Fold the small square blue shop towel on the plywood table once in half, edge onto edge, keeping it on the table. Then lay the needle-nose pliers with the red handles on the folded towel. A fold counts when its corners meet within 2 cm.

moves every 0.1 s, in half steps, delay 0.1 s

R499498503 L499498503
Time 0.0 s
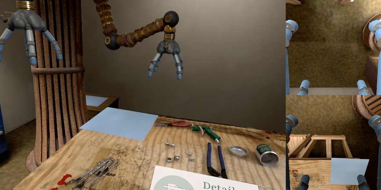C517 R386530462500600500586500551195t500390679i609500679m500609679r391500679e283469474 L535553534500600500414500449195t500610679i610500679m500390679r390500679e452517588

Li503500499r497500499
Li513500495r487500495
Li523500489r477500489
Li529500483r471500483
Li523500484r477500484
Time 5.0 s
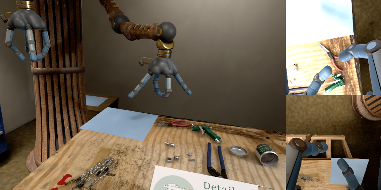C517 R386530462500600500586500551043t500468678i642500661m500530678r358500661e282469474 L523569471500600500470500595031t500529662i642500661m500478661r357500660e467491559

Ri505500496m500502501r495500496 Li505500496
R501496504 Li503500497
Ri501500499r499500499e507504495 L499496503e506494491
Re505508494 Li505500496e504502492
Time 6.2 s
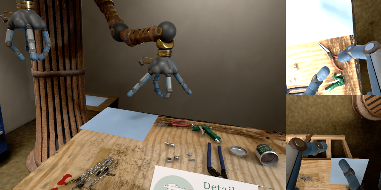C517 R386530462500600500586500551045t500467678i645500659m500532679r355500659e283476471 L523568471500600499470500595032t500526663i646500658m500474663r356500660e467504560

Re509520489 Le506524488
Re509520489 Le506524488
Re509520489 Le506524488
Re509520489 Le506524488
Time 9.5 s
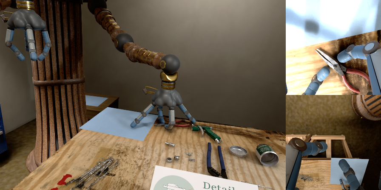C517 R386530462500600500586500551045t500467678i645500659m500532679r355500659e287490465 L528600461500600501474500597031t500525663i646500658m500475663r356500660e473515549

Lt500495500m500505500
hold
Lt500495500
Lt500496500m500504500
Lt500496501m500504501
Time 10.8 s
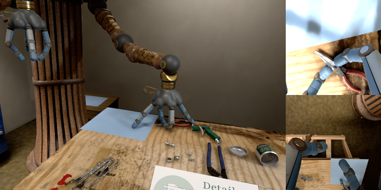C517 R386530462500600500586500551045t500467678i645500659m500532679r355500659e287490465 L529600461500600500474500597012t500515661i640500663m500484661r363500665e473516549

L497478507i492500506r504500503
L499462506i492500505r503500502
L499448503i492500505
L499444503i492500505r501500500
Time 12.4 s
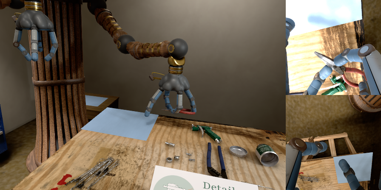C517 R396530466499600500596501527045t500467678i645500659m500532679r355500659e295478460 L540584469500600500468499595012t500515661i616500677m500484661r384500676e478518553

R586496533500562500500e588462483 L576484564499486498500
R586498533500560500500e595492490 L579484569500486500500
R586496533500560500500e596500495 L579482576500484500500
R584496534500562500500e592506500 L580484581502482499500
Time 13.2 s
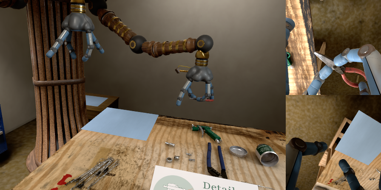C517 R435529480497600502578503437045t500467678i645500659m500532679r355500659e335472459 L576579503499600500446500584012t500515661i616500677m500484661r384500676e494518569

R582496531500560500500e587504520 L571496599501482497500
R582498531499562498500e584500523 L566496600502482499500
R582498531501562497500e581502526 L562496603502484499500
R582496531501560497500e582504531 L556496602502484499500
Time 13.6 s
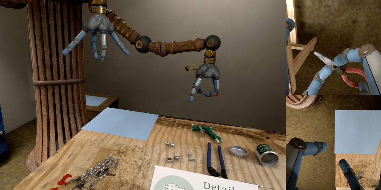C517 R454529487498600503540504409045t500467678i645500659m500532679r355500659e354471464 L591580525500600500435500576012t500515661i616500677m500484661r384500676e502518579

R580496532501560497500e582500534 L552494600502484499500
R580498532501560497500e578498536 L546496599502484499500
R581496529501562497500e579498540 L541496595502484499500
R578496529501554497500e573498542 L538496590500486500500
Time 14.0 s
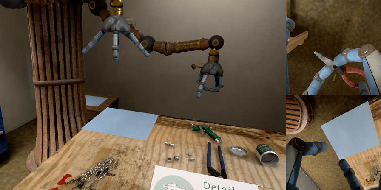C517 R474528494499600505494505400045t500467678i645500659m500532679r355500659e371471472 L603580547500600500426500567012t500515661i616500677m500484661r384500676e507518589

R573496528501538497500e572498545 L533494587499488498500
R560496524499522498500e564496543 L527494581501488497500
R545496520e549494536 L521496573502488499500
R527496511e531494524 L514494551502492499500
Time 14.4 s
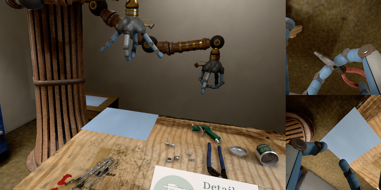C517 R488528499500600505475505403045t500467678i645500659m500532679r355500659e384469481 L610580565500600499420500560012t500515661i616500677m500484661r384500676e510518597

R508498502 L504494524
R497498499
R494498499 L494496499
hold
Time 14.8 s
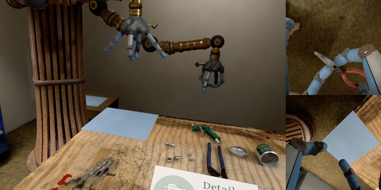C517 R490528500501600504475505403045t500467678i645500659m500532679r355500659e386469482 L611579568500600500419500559012t500515661i615500677m500484661r384500676e511518599

hold
hold
R494496502 L494494502
L493494500
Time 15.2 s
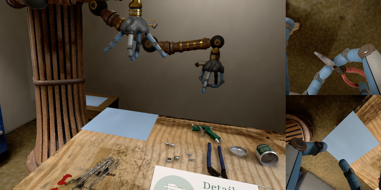C517 R490528500501600504475504403045t500467678i645500659m500532679r355500659e385469482 L611580568500600500419500559012t500515661i615500677m500484661r384500676e511518599

hold
hold
hold
R497500502
R497504502e506508505 L496502501e508492497
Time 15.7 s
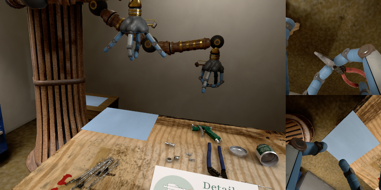C517 R490528500501600504475505403045t500467678i645500659m500532679r355500659e385469482 L611579568500600500419500559012t500515661i615500677m500484661r384500676e510518599

R496514501e506518505 L496512501e508502497
R496526501e506530505 L496524501e508514497
R497536499e506538505 L497534502e508522497
R498544501e506544505 L497542502e508526497
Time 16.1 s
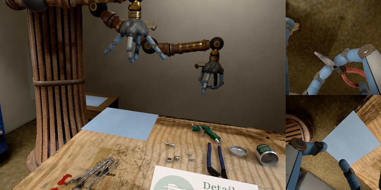C517 R489533500501600504475505403045t500467678i645500659m500532679r355500659e385475482 L611584568500600500419500559012t500515661i615500677m500484661r384500676e511524599

R497544502e506546505 L496542501e508526497
R497536502e506540505 L496534501e508524497
R496532501e506536505 L494530502e508524497
R496532501e506536505 L494530502e508522497
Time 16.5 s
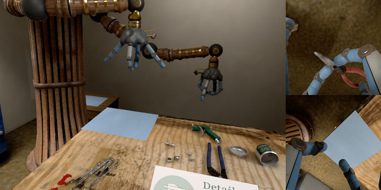C517 R490542500501600504475505403045t500467678i645500659m500532679r355500659e385483482 L611594568500600500419500559012t500515661i615500677m500484661r384500676e510532599

R496530501e506534505 L496528501e508520497
R497530502e506534505 L497526502e509520496
R497532502e506536505 L497528502e509520496
R497532502e506536505 L496530501e508520497
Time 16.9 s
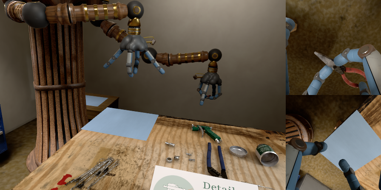C517 R489550500501600504475505403045t500467678i645500659m500532679r355500659e385491482 L611601568500600500419500559012t500515661i615500677m500484661r384500676e510539599

R496528501e506534505 L496528501e508520497
R496530501e506534505 L496528501e508520497
R498530501e506534505 L496528501e508520497
R498528501e506532505 L497524502e508520497
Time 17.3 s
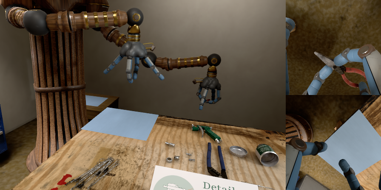C517 R489557500501600504475505403045t500467678i645500659m500532679r355500659e385498482 L611609568500600500419500559012t500515661i615500677m500484661r384500676e510546599

R497530502e506534505 L497528502e508520497
R496530501e506534505 L496528501e508520497
R496530501e506534505 L496528501e508520497
R497528499e506534505 L497526502e508520497
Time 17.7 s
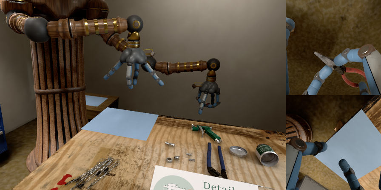C517 R490563500501600504475505403045t500467678i645500659m500532679r355500659e385504482 L611615568500600500419500559012t500515661i615500677m500484661r384500676e510552599

R498528501e506534505 L497526502e508520497
R497530502e506532505 L497526499e508520497
R496528501e505532504 L497526499e508522497
R497520499e506528505 L496518501e508522497
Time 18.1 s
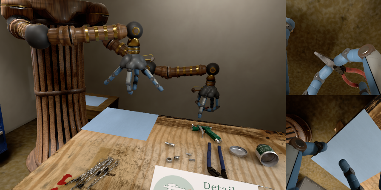C517 R489571500501600504475505403045t500467678i645500659m500532679r355500659e385512482 L611623568500600500419500559012t500515661i615500677m500484661r384500676e511561599

Le508510497
R497498502 L497496502
hold
hold
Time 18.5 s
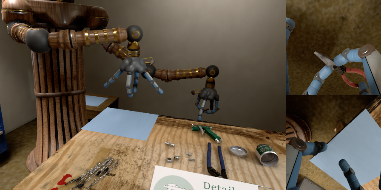C517 R490573500501600504475505403045t500467678i645500659m500532679r355500659e385514482 L611624568500600500419500559012t500515661i615500677m500484661r384500676e511564599

hold
R497530499 L497498499
R496560501
R496574501502502499500
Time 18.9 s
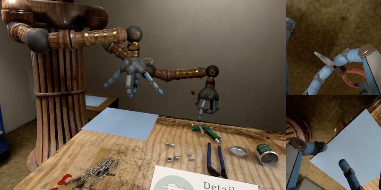C517 R489577500501600504475505403045t500467678i645500659m500532679r355500659e385518482 L611625568500600500419500559012t500515661i615500677m500484661r384500676e511563599

R496570501e502538506
R497558502e502524506
R497540502e505518507
R497522502e505516507
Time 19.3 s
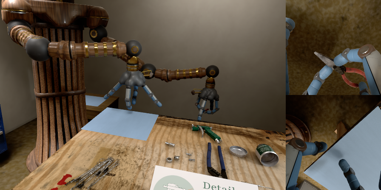C517 R489592500501600505474505404045t500467678i645500659m500532679r355500659e384524482 L611625568500600500419500559012t500515661i615500677m500484661r384500676e511564599

hold
hold
hold
hold
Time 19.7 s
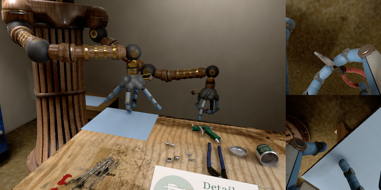C517 R489594500501600505474505404045t500467678i645500659m500532679r355500659e384525482 L611625568500600500419500559012t500515661i615500677m500484661r384500676e511564599

hold
R497498499
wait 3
R496502501
R496506501
R496508501
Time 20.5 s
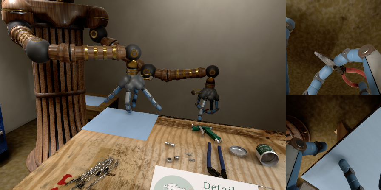C517 R489594500501600505474505404045t500467678i645500659m500532679r355500659e384526482 L611625568500600500419500559012t500515661i615500677m500484661r384500676e511564599

R497508502
R497510502499498498500
R498512504
R498496501500500500500
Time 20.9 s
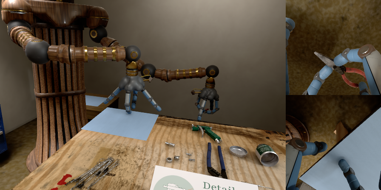C517 R489596499502600504475504403043t500467678i645500659m500531677r355500659e384526482 L611624568500600500419500559012t500515661i615500677m500484661r384500676e511564599

Rm500502502
hold
hold
hold
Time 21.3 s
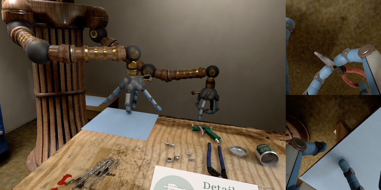C517 R489595499502600504475504403045t500467678i645500659m500532679r355500659e384526482 L611625568500600500419500559012t500515661i615500677m500484661r384500676e511564599

hold
R499504513488500504500
R503510525474500508500
R505512528468500510500
R505512525467500508500
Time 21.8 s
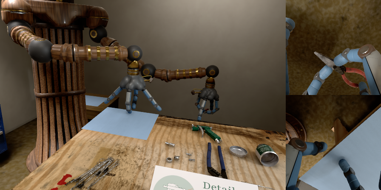C517 R490596502498600492475491404045t500467678i645500659m500532679r355500659e390523487 L611625568500600500419500559012t500515661i615500677m500484661r384500676e511564599

R501512523467500508500
R500514522467500508500
R502514520467500508500e551486552
R502514520467500508500m499497499e551488557
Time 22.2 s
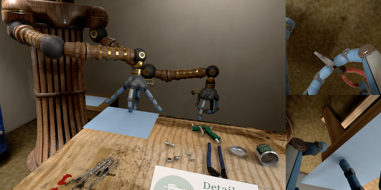C517 R491598505491594467476466409048t500467678i645500659m501536680r355500659e400520496 L611625568500600500419500559012t500515661i615500677m500484661r384500676e511564599

R502512520467500508500m499495498e549502561
R500508517470500509500e544508560
R497494502482498505500m500495498e525500533
R495482489m500498499
